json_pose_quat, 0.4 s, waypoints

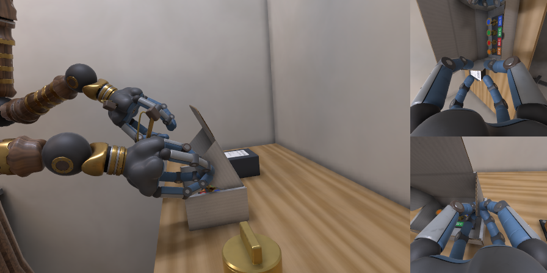R 619 -127 135, 92 21 -34, -12 -66 -74, 3, tips 0 -10 178, 12 2 178, 2 13 177, -9 1 178. L 533 57 213, 77 -11 -63, -53 -67 -52, 40, tips 0 30 179, 29 0 179, 0 -30 179, -30 0 179. Base. Camera 575 -656 319, 10 98 -19, 99 -12 -11
{"right": {"position": [0.619, -0.127, 0.135], "rotation": [0.307, -0.771, 0.273, -0.486], "gripper": 0.003, "thumb": [0.000, -0.010, 0.178], "index": [0.012, 0.002, 0.178], "middle": [0.002, 0.013, 0.177], "ring": [-0.009, 0.001, 0.178]}, "left": {"position": [0.533, 0.057, 0.213], "rotation": [0.126, -0.816, 0.386, -0.411], "gripper": 0.040, "thumb": [0.000, 0.030, 0.179], "index": [0.029, 0.000, 0.179], "middle": [0.000, -0.030, 0.179], "ring": [-0.030, 0.000, 0.179]}, "base": [0.000, 0.000, 0.000]}

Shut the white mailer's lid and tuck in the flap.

{"right": {"position": [0.619, -0.127, 0.132], "rotation": [0.310, -0.773, 0.273, -0.482], "gripper": 0.000, "thumb": [0.001, 0.012, 0.163], "index": [-0.019, -0.004, 0.155], "middle": [-0.009, -0.011, 0.161], "ring": [0.020, -0.002, 0.156]}, "left": {"position": [0.554, 0.019, 0.264], "rotation": [0.112, -0.866, 0.386, -0.298], "middle": [0.000, -0.031, 0.179], "ring": [-0.029, 0.000, 0.179]}}
